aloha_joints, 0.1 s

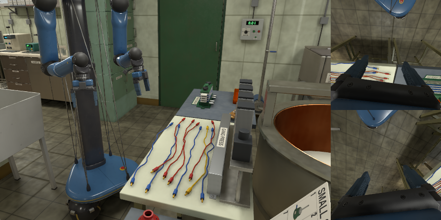R joints -13 -16 127 -7 -101 36, 358 -179 167, 19 -9 -98, 42 91 0, 94. L joints -13 -16 127 -7 -101 36, 359 181 166, 19 8 -98, -42 91 -1, 94. Torso joints 801. Base. Camera 1488 -582 584, -72 59 -37, 64 77 0
[-0.226, -0.283, 2.214, -0.128, -1.760, 0.630, 1.00, -0.229, -0.282, 2.216, -0.130, -1.766, 0.627, 1.00, 0.801, 0.000, 0.000, 0.000]

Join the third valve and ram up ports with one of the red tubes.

[-0.226, -0.278, 2.209, -0.128, -1.762, 0.630, 1.00, -0.225, -0.278, 2.211, -0.128, -1.767, 0.623, 1.00, 0.801, 0.014, -0.008, 0.020]
